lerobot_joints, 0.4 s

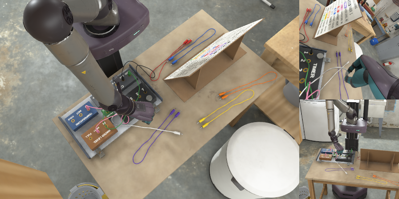R joints 44 49 15 123 -106 -23 13, 385 -75 145, 4 -11 -99, 50 86 -8, 1, tips 13 35 125, 16 57 126, 7 45 64, -10 42 57, -22 41 52. Torso joints 866. Base. Camera 696 -234 1149, -33 21 -92, 63 77 -5
{"j1.pos": 44.0, "j2.pos": 48.7, "j3.pos": 15.0, "j4.pos": 123.3, "j5.pos": -106.5, "j6.pos": -22.6, "j7.pos": 12.5, "grip.pos": 1, "thumb_x.pos": 13.3, "thumb_y.pos": 35.4, "thumb_z.pos": 124.9, "index_x.pos": 15.8, "index_y.pos": 56.9, "index_z.pos": 126.5, "middle_x.pos": 6.7, "middle_y.pos": 45.2, "middle_z.pos": 63.7, "ring_x.pos": -10.2, "ring_y.pos": 42.2, "ring_z.pos": 57.0, "little_x.pos": -21.8, "little_y.pos": 41.1, "little_z.pos": 51.5, "t1.pos": 866.3, "forward.pos": 0.0, "left.pos": 0.0, "turn_left.pos": 0.0}

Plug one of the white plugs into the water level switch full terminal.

{"j1.pos": 49.2, "j2.pos": 51.4, "j3.pos": 9.0, "j4.pos": 117.3, "j5.pos": -109.5, "j6.pos": -33.9, "j7.pos": 27.8, "grip.pos": 0, "thumb_x.pos": 15.5, "thumb_y.pos": 46.6, "thumb_z.pos": 121.8, "index_x.pos": 17.6, "index_y.pos": 45.7, "index_z.pos": 122.8, "middle_x.pos": 6.7, "middle_y.pos": 45.1, "middle_z.pos": 63.8, "ring_x.pos": -10.7, "ring_y.pos": 42.5, "ring_z.pos": 56.4, "little_x.pos": -21.3, "little_y.pos": 41.1, "little_z.pos": 51.5, "t1.pos": 865.3, "forward.pos": 0.1, "left.pos": 0.0, "turn_left.pos": 0.0}
